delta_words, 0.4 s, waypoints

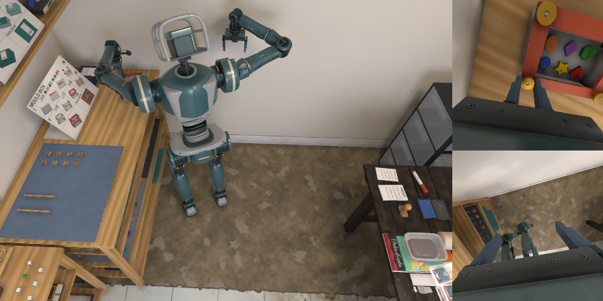R 48 1115 1540, -1 100 1, 100 1 -6, 110. L -680 1325 1577, 0 100 0, 18 0 -98, 25. Base. Camera 1402, 0 81 59, 100 0 0

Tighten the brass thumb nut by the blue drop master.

R right 0 L right 1 up 1 away 1 cw 51 close 3 B500500500
